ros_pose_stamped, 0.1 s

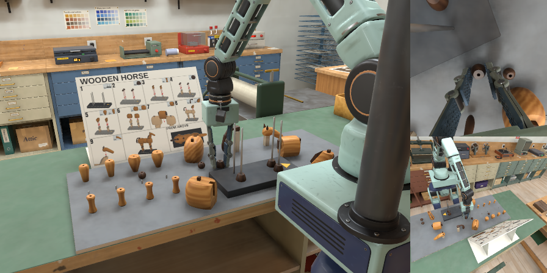R 489 85 39, 0 0 -100, 17 99 0, 27. Base. Camera -340 495 479, 85 -37 -37, -41 -91 -2
pose: {position: {x: 0.4894, y: 0.0853, z: 0.0388}, orientation: {x: 0.083, y: 0.997, z: 0.000, w: 0.001}}
gripper: {position: 0.0274}
base: {forward: 0.0000, left: 0.0000, turn_left: 0.000}

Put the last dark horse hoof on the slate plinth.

pose: {position: {x: 0.4871, y: 0.0845, z: 0.0812}, orientation: {x: 0.070, y: 0.998, z: 0.000, w: 0.001}}
gripper: {position: 0.0199}
base: {forward: 0.0001, left: 0.0000, turn_left: 0.000}
